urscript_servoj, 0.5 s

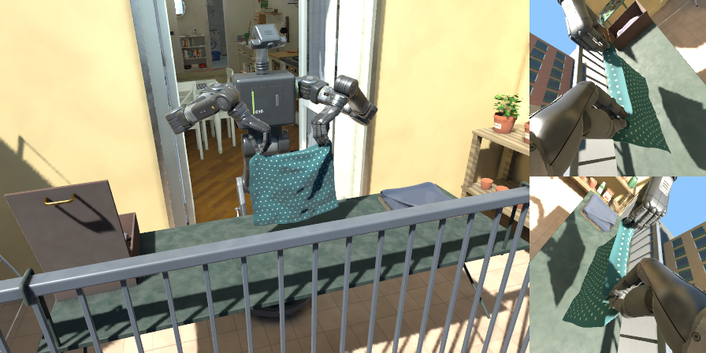R joints 83 36 -61 83 100 -81 -39, 520 -126 1137, 10 -1 -99, 12 99 0, 0, tips 14 38 124, 19 50 125, 4 50 125, -12 47 122, -28 49 109. L joints 73 33 -44 90 86 -89 -29, 506 115 1137, 10 3 -99, -23 97 1, 0, tips 16 -42 125, 24 -51 126, 4 -51 125, -13 -47 122, -28 -49 109. Torso joints 358. Base. Camera 1790 -349 1623, -89 16 -42, 20 98 -4
servoj([1.4568, 0.6324, -1.0688, 1.4515, 1.7393, -1.4193, -0.6812]) # right
rq_move(255) # right
set_thumb([0.014, 0.038, 0.124]) # right
set_index([0.019, 0.050, 0.125]) # right
set_middle([0.004, 0.050, 0.125]) # right
set_ring([-0.012, 0.047, 0.122]) # right
set_little([-0.028, 0.049, 0.109]) # right
servoj([1.2692, 0.5689, -0.7763, 1.5773, 1.4954, -1.5620, -0.4979]) # left
rq_move(255) # left
set_thumb([0.016, -0.042, 0.125]) # left
set_index([0.024, -0.051, 0.126]) # left
set_middle([0.004, -0.051, 0.125]) # left
set_ring([-0.013, -0.047, 0.122]) # left
set_little([-0.028, -0.049, 0.109]) # left
set_torso([0.358])
set_base([0.000, 0.000, 0.0000])

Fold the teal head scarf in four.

servoj([1.4555, 0.6377, -1.0671, 1.4556, 1.7413, -1.4195, -0.6825]) # right
set_thumb([0.019, 0.067, 0.112]) # right
set_index([0.019, 0.033, 0.118]) # right
set_middle([0.005, 0.043, 0.121]) # right
servoj([1.2707, 0.5664, -0.7777, 1.5806, 1.4932, -1.5623, -0.4919]) # left
set_thumb([0.019, -0.071, 0.111]) # left
set_index([0.019, -0.034, 0.118]) # left
set_middle([0.005, -0.044, 0.122]) # left
set_ring([-0.013, -0.047, 0.121]) # left
set_base([-0.002, -0.004, 0.0007])
